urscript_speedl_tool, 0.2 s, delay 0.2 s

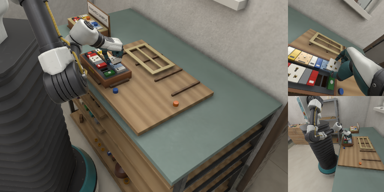R -105 613 922, 9 98 18, 88 -16 45, 24, tips 15 20 124, 15 74 125, 7 44 63, -10 42 56, -22 41 51. Base. Camera 743, 3 67 74, 100 -4 0

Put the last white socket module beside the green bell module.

speedl(in_tool([0.023, -0.041, 0.024, 0.03, 0.00, -0.18]), a=5)
rq_move(231)
set_thumb([0.000, 0.000, 0.000])
set_index([0.000, 0.000, 0.000])
set_middle([0.000, 0.000, 0.000])
set_ring([0.000, 0.000, 0.000])
set_little([0.000, 0.000, 0.000])
set_base([0.000, 0.000, 0.00])
